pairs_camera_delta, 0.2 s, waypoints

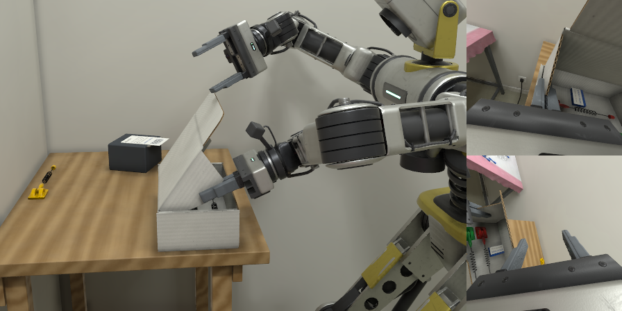R -51 -172 1119, -75 50 -43, -42 -87 -26, 70. L -51 74 1046, -91 42 0, -15 -31 94, 2. Base. Camera 485, 1 -96 -29

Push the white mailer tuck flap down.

R: position x=+0 y=+14 z=-4 rotation rx=+1.2 ry=-3.8 rz=+2.4 | L: position x=+0 y=+1 z=+0 rotation rx=+0.1 ry=+0.0 rz=-0.2 grip=+1 | base forward=+0 left=+0 turn_left=+0.0
